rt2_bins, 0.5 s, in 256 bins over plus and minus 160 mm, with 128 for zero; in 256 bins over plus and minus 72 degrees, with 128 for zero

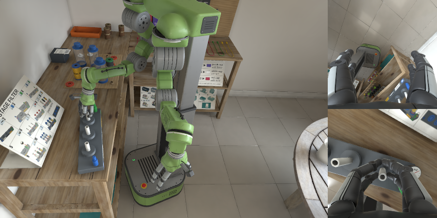R 437 -69 101, 29 5 -96, 16 -99 0, 0, tips 19 -7 147, 18 5 147, -18 17 146, -18 -16 146. L 179 511 221, 0 0 -100, 98 20 0, 126, tips 18 74 147, 18 -74 147, -18 -74 147, -18 74 147. Base. Camera 431 861 965, -35 -65 -68, -91 41 8

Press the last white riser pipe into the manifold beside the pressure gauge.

0 128 128 135 128 128 128 255 128 128 128 128 128 128 128 128 128 128 128 128 128 128 128 128 128 128 0 128 128 128 128 128 128 128 128 128 128 128 128 128 128 128
